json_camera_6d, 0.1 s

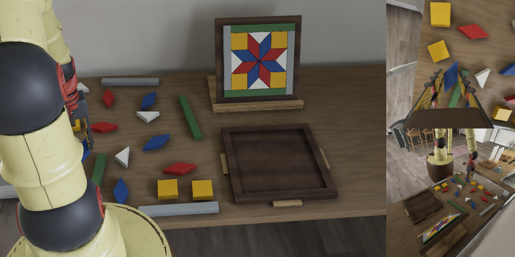R -328 49 1092, 0 72 70, 94 -24 25, 38. Base. Camera 870, 0 -72 -70
{"arm": {"position": [-0.328, 0.049, 1.092], "rotation": [-0.341, -0.654, 0.675, 0.940, -0.237, 0.245], "gripper": 0.038}, "base": [0.000, 0.000, 0.000]}

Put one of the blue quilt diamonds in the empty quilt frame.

{"arm": {"position": [-0.293, 0.044, 1.083], "rotation": [-0.319, -0.658, 0.682, 0.948, -0.222, 0.229], "gripper": 0.031}, "base": [0.000, 0.000, 0.000]}
